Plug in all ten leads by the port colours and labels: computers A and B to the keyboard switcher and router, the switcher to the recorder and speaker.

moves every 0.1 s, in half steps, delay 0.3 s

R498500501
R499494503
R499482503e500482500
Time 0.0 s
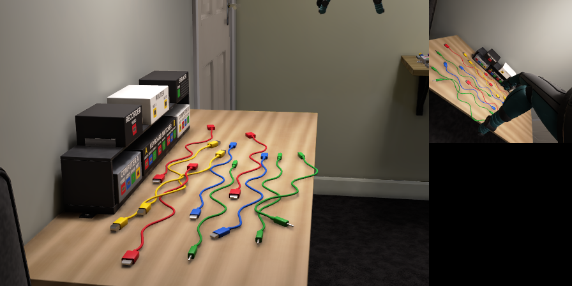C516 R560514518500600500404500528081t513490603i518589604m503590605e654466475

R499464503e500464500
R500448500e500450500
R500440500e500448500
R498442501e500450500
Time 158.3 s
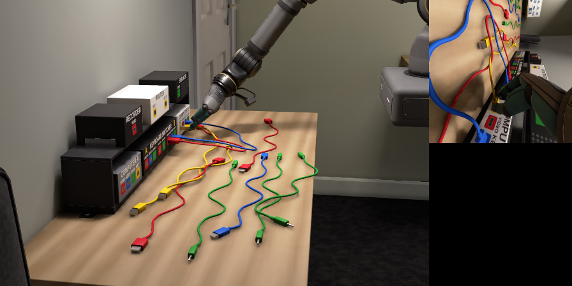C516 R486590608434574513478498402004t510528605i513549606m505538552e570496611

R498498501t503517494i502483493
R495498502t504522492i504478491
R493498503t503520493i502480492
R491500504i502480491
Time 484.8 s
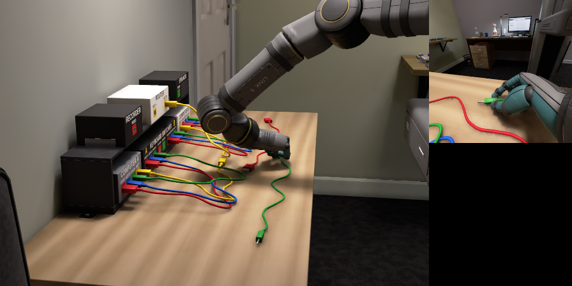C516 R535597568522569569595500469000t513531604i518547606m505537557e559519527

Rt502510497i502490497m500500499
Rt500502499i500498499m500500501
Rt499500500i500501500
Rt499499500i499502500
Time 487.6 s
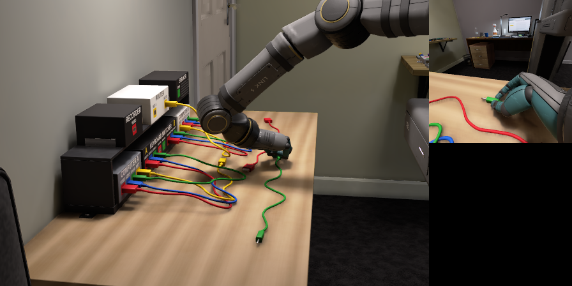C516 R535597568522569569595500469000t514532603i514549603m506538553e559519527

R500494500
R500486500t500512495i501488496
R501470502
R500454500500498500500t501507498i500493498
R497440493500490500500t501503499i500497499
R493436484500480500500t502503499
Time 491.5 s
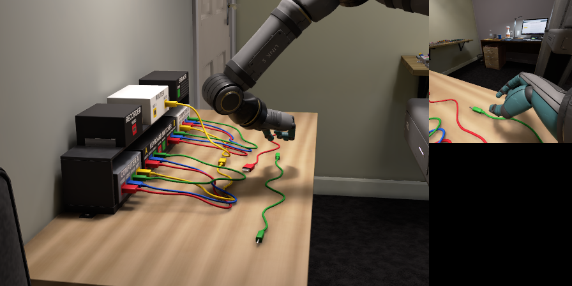C516 R534584556508569572599500488010t512523605i513555606m505536563e561500527

R505548540
R504542523
R501530506498498501500
R498520501
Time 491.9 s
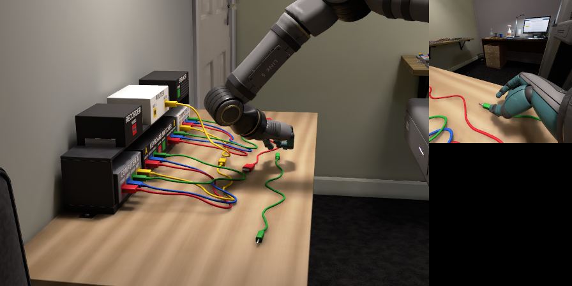C516 R535592566509569572599500488010t512524605i513555606m505536563e561507528

hold
R500504500
Rt499500500
Ri499500500
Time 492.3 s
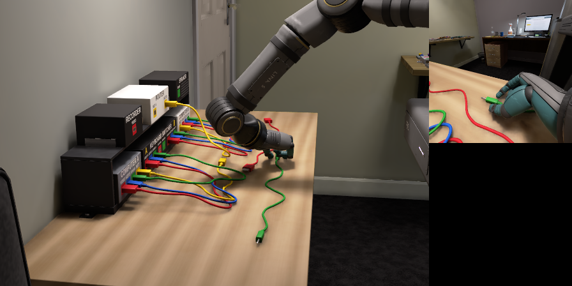C516 R535597568508570571599500489009t513524604i513555606m505536563e560512528

hold
Rt499503500i499497500
Rt499505500i500495500
Ri500494500
Rt499505500i500493500
R498504501500500500500t499505500i500492499
Rt500505500i501491499
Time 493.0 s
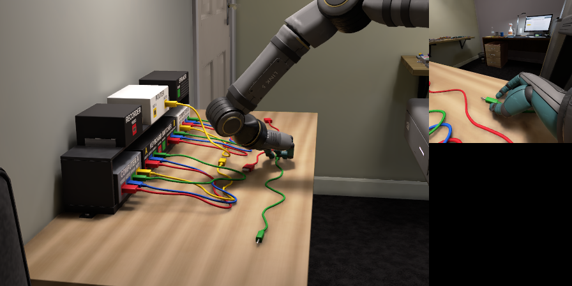C516 R535597568508570571599500489006t513527605i513554606m505536563e560512528

Rt500502500
Rt500504498i501492497m500500499
Rt500508497i502489496m500500497
Rt500512495i502487494
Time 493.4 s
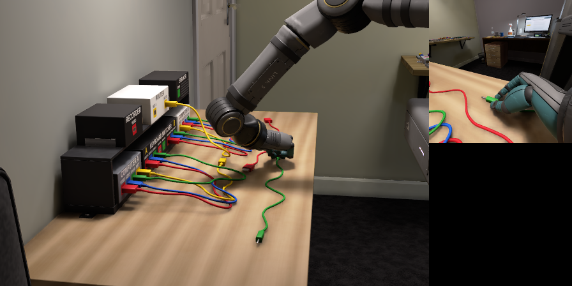C516 R535597568508569572599500489000t513530605i513550607m505536563e560513528

Ri502488495m500500497
Rt500511496m500500497
hold
hold
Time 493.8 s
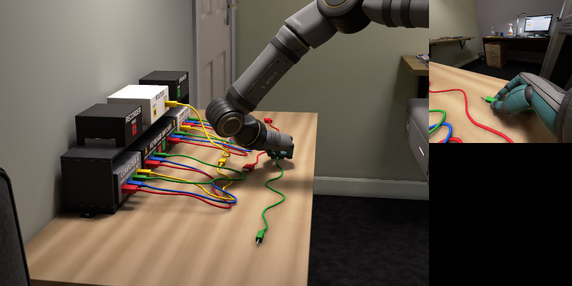C516 R535597568508569572599500489000t514530604i514548606m505536560e560513528

R500494500m500500497
R501486502
R501470502t499509497i501490496
R500454500t500506498i501493498m500500498
R496440491500492500500t500505499i501494499m500501499
R492436482500480500500
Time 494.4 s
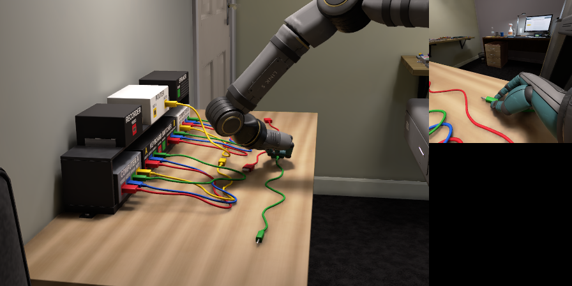C516 R535597568508570571599500489000t514531604i514548606m505537556e560512528

R486448473500468500500m500500501e512438497
R483466468499462498500e510450493
R482484464499458498500
R482492464502456499500
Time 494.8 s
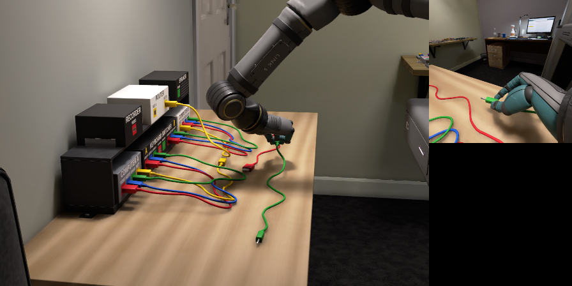C516 R534587566504570572600500494000t513530605i514548606m505537554e562503529

R480496465502456499500
R480498465500456500500
R480498465500456500500
R481498467500456500500
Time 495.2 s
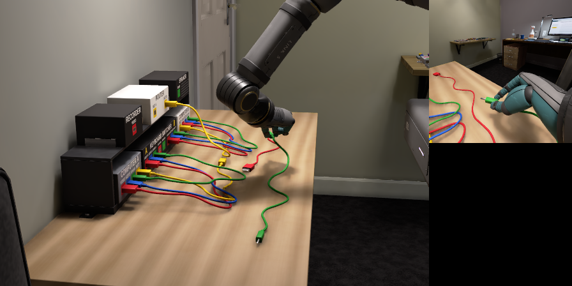C516 R531583561489570571599500516000t513530605i514548606m505537555e563494527

R478498471500456500500
R476498476500456500500
R474498481500456500500
R472498486500456500500e508484499
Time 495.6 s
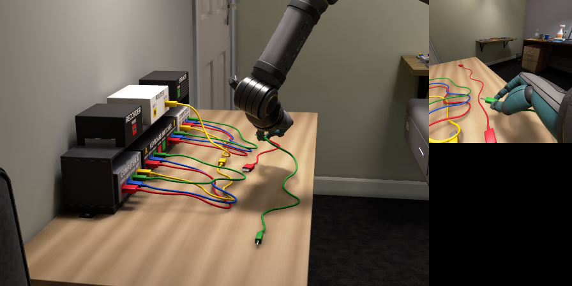C516 R526582554467569564589499546000t513530605i514548606m505537555e563489524

R470500492500456500500e510486502
R468500497500456500500t502506498m500500501e511488504
R465500505500456500500
R463500510500456500500
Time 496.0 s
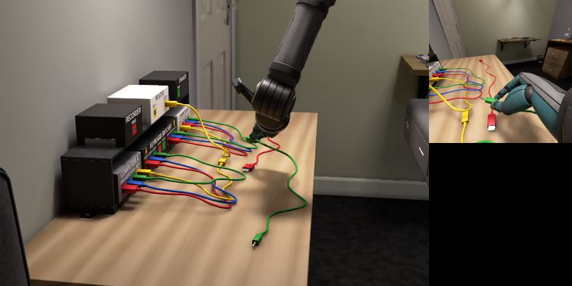C516 R521582550453569554575499566000t513530605i514548606m505537555e564486522

R458502515501456502500
R454502519501456502500
R442506522500458500500
R428508526500462500500t500508498i501492497
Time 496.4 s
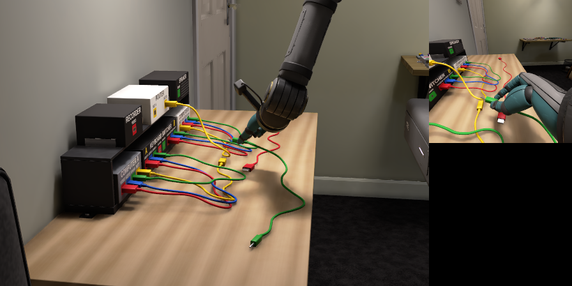C516 R515582549439569539554499584000t514530605i514548606m505537556e566484523

R418514526500474500500t500509497i501491496m500500499
R414516528498486501500t500510497i501490496m500500498
R417520531t501511496i502490496
R426520536t501512496i502489496m500500498
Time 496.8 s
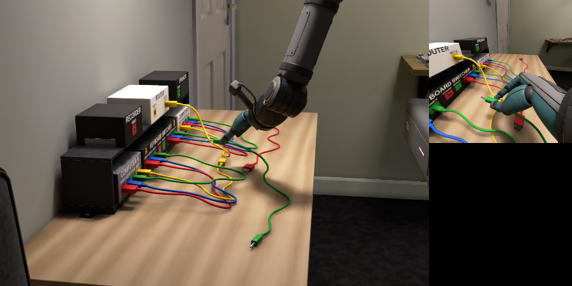C516 R503583552430569520526499597000t514530604i514548606m505537556e567484525

R446518542501500502500m500501498
R466516546i502488496
R482512548t501511496
R489510543t500510497i501490497
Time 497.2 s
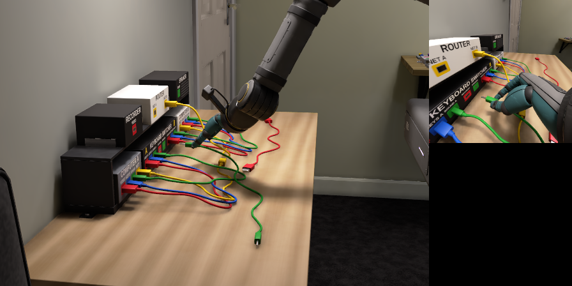C516 R488587558429569515520500598000t514530604i514548606m505537554e562492525

R494506529t500506498i501493498
R496504520t499505499m500499501
Rm500499502
Rm500499503
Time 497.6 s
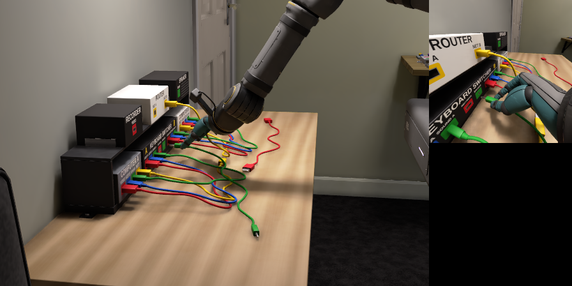C516 R483589566429569515520499598000t514531604i513548606m505538553e561498526

hold
hold
R498500501
R495502502499500498500
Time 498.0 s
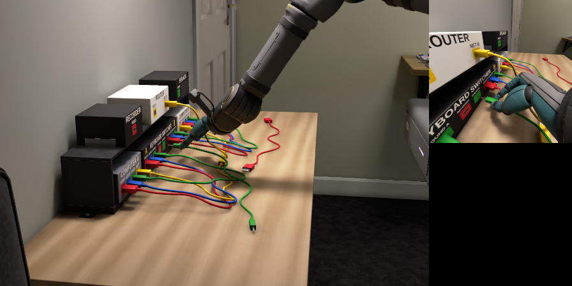C516 R483590568429569515520499598000t513529605i514548606m505537555e561499527

R494502505
R494500505
R494500505
R494500505499498498500
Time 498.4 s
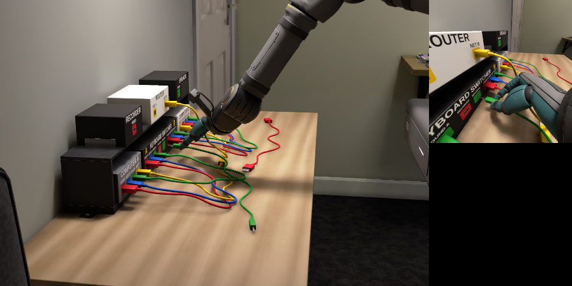C516 R482590568429569515520499598000t513529605i514548606m505537556e561500527

R494500505
R495500502
R496500500
R494500501
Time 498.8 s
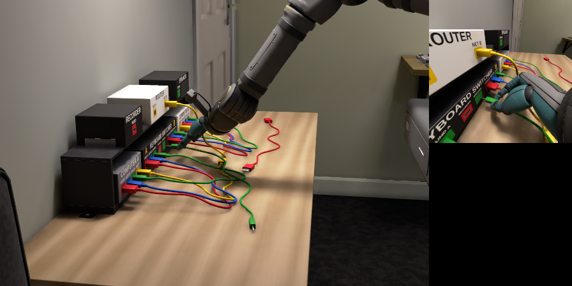C516 R481590569430569515520500598000t513529605i514548606m505537556e561501526

hold
R495500502t501507498i501492498
Rt501508498i501491497
R494500501t502509497i502489496m500500499
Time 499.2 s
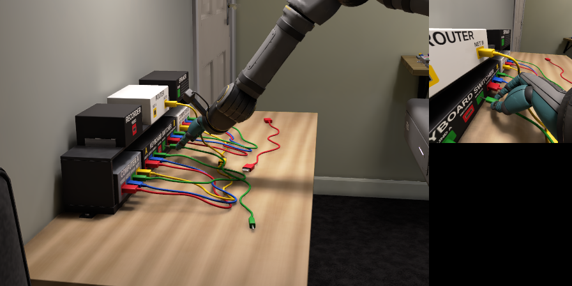C516 R480590569430570514519500598000t512530605i514548606m505537556e560501526

Rt502511497i502488496m500501498
Rt502512496
Rt502513496i502487495m500501498
hold
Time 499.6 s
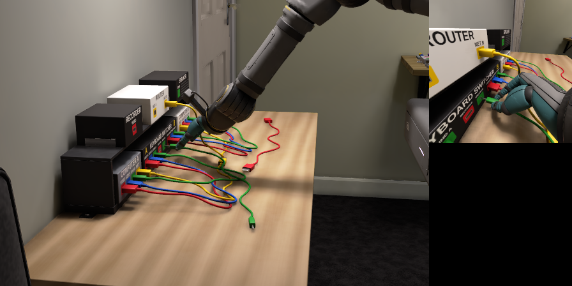C516 R480591570430570514519500598000t511530605i513547606m505537556e560501526

R498498501e502502505
R505498498e506498508
R511498495
R516500493t502511497i502488496
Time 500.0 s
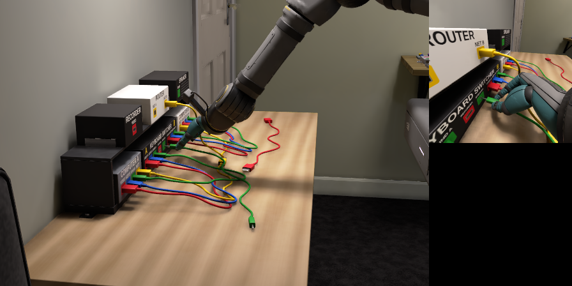C516 R480591570430570514519500598000t511530605i513547606m505538554e560501526

R515498495t502508498i502492498
Rt501507498i501493498m500499501
R501498502t501507498m500499502
R495500502i501492497
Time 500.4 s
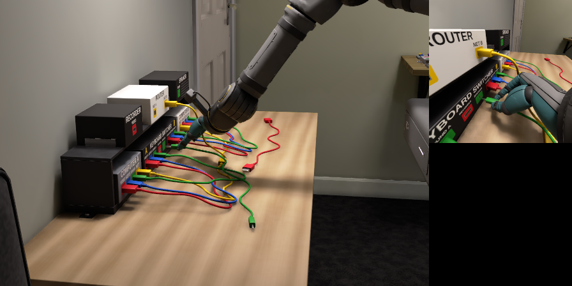C516 R481590569430570514519500598000t512530605i513547606m505538553e561500527

R492500501m500500502
hold
hold
hold
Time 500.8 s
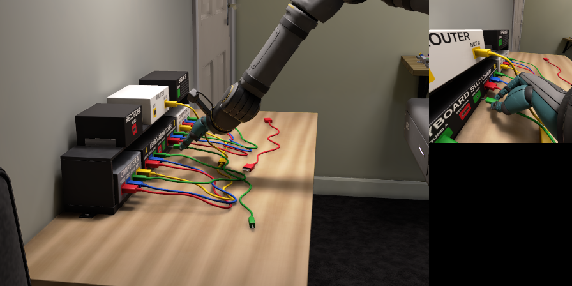C516 R482590569430570514519500598000t512529605i513547606m505537555e562500527

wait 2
R499500503502502499500
R498500505501502497500
R496500506
R495498504
R496498502
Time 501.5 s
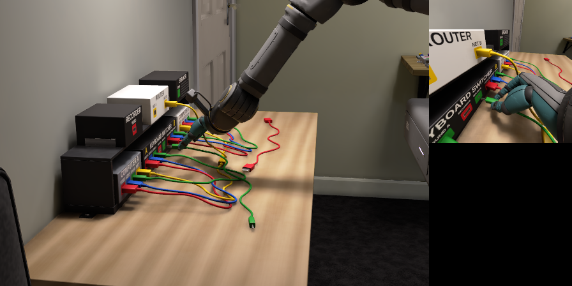C516 R482590569430570514519499598000t512529605i514547606m505537556e561500527

R496498500
R494500501
R494500501
R494500501
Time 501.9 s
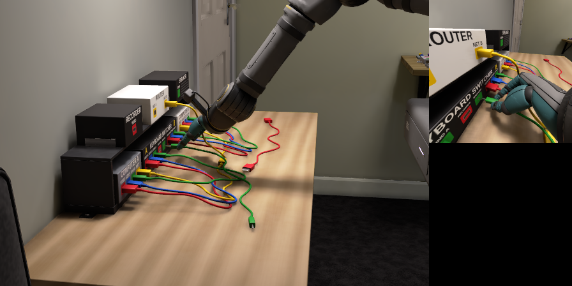C516 R481590570431571515520499598000t512529605i514547606m505537556e561501527

R494498501
Rt502509497i501491497
Rt502510497i501490497m500500499
Rt503511497i502489496
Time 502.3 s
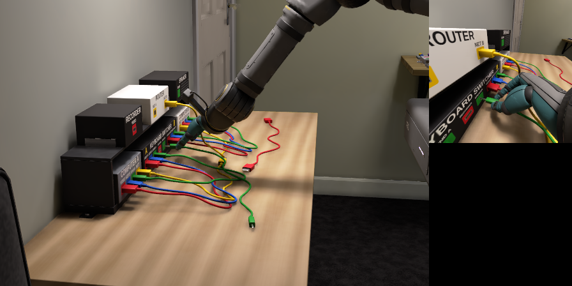C516 R480590570431571515520499598000t511530605i514547606m505537556e560501527

Ri502487496m500500498
Rt503512496i503486495
Rt503513496i502486495m500500498
R501500497
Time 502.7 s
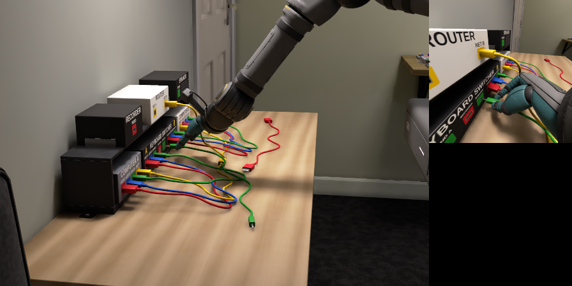C516 R480590570431571515520499598000t511530605i513548606m505537555e560502527

R508498494
R515498493
R518498496t502510497i502489496
R512498497t501507498i501492497m500500501
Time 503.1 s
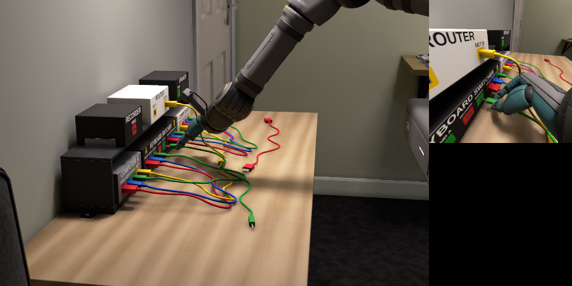C516 R480590570431571515520499598000t511530605i514547606m505537553e560501527

Rm500500502
R496498502i501492498
R492500501t502508498m500500502
hold
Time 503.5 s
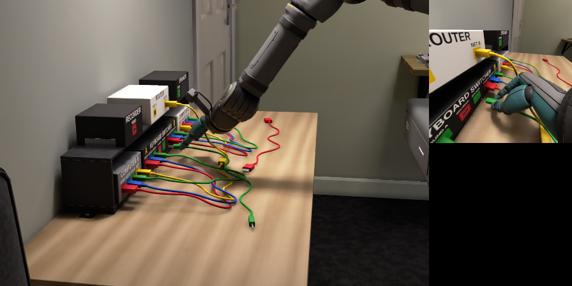C516 R482590569431571515520499598000t511530605i513547606m505537553e561499527

hold
hold
hold
hold
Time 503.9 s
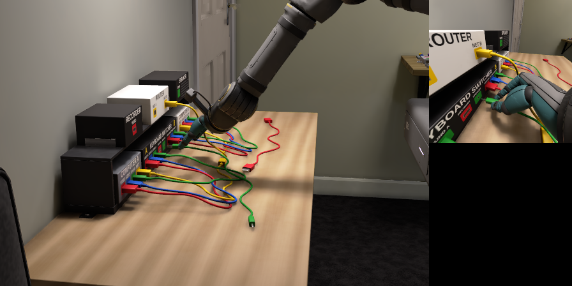C516 R482590569431571515520499598000t512529605i513547607m505537555e561500527

R497498503500502500500
R493496503
R491496504499502498500
R492498501
R495500502
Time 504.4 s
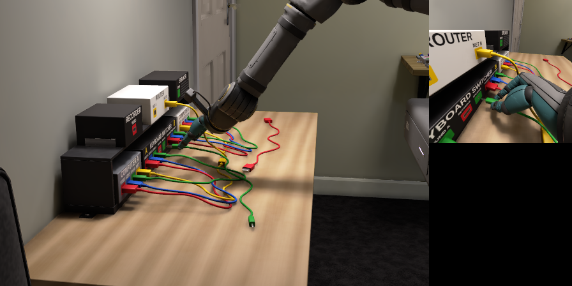C516 R481590569431571515520499598000t512529605i513547606m505537556e561500527

R495500502
R496500502
R496500502
hold
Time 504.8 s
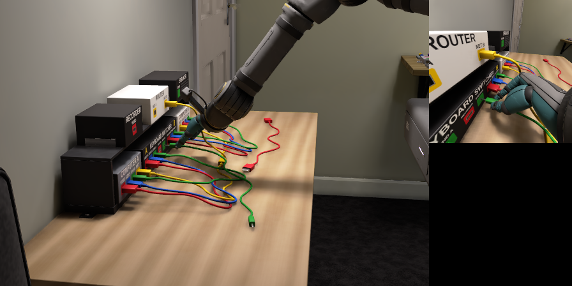C516 R480590569432571515521499598000t512529605i513547606m505537556e560501526

hold
Rt502510498i502490497
Rt502511497i502489496
Rt502512497i502488496m500500499
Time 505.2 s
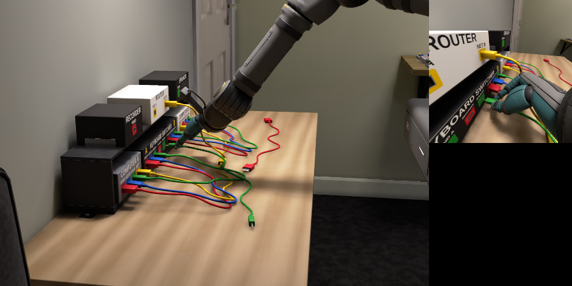C516 R479590570432571515521499598000t511529605i513547606m505537556e560501526

Rt503516495i503483494
R496498500t504526489i505474487
R493498499t506535480i506463477m500500499
R489500496t506536480m500500499
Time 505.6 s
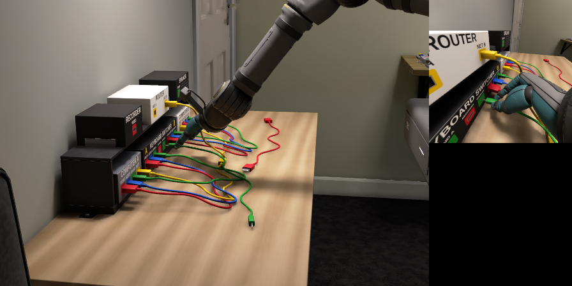C516 R479590570432571515521499598000t511530605i514547606m505537556e560501526

R489500494i506464477
R488500492m500500499
R485500491
R484502490
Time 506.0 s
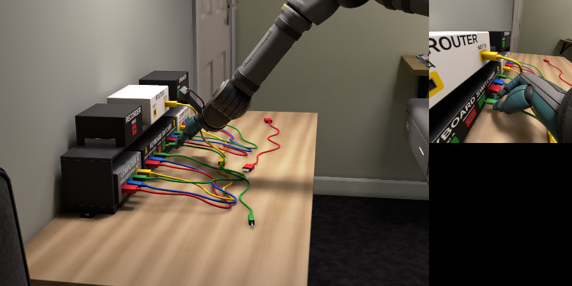C516 R479589570432571516522499598000t508532604i514546606m505537554e560501526

R484502490
R482504489
R480504489
R479504492
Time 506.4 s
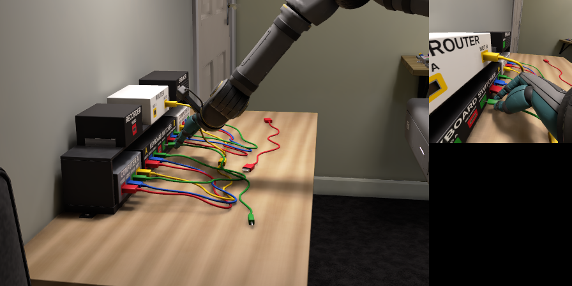C516 R478589570432571517522499597000t506532604i514546606m505537553e559502525

R481504493
R480504494
R477504493
hold
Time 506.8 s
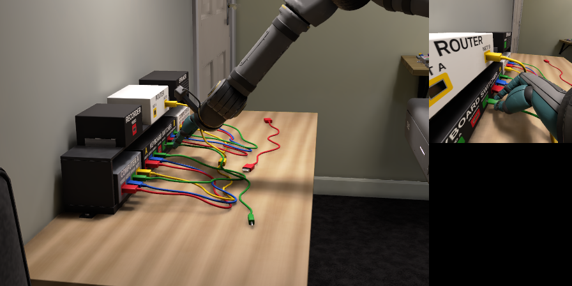C516 R477589570432571517523499597000t506532604i514546606m505537553e559503525

hold
hold
R489500496t513534482i508464478
R494494496t512526488i506472485m500500501
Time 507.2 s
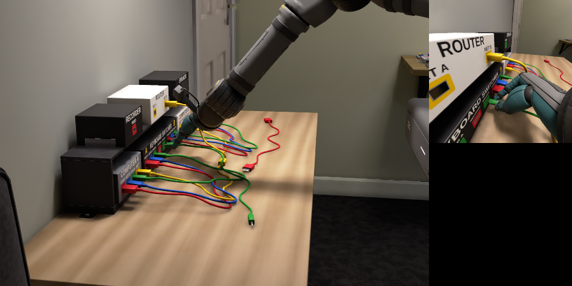C516 R477589570432571517523499597000t504533604i514546606m505537553e559503525

R495494498t510508497i502490495m500500505
Rt508496500i499504499
Rt508494501i499506499m500500505
Rt509494501i499506499
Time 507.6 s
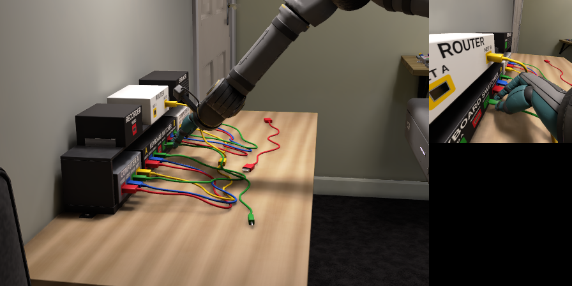C516 R477588570432571516522499597000t504533604i513546606m505537553e559502525

Rt504496501i499504500m500500502
Rt501499500i500501500m500500502
hold
Rt499500500i500501500
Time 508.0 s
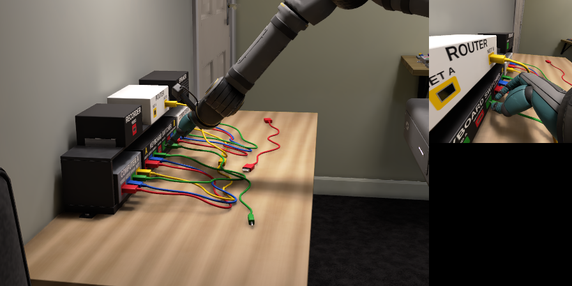C516 R476588569431571516521499598004t512527604i513551605m505537559e559502525

R506502499501498502500i500501500m500500501
R511506500499498503500
R515508500500496504500
R513508501m500499501
R509510500499496503500
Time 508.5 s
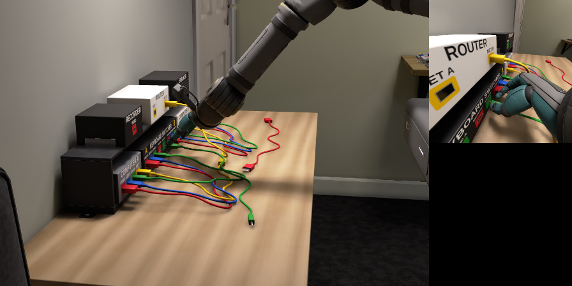C516 R476588569431571515521499598007t513526605i513553605m505537561e559502525

R505510502
hold
hold
R500500500
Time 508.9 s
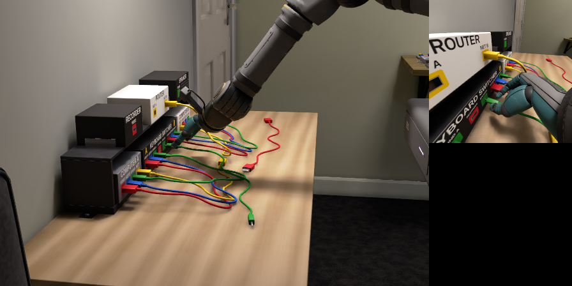C516 R478589569430570514519500598007t513526605i513553605m505537562e560501526

Rt500506500i500496500
hold
Rt500506500i500495500
Rt500501499i501495500
Rt500508497i501493498m500500499
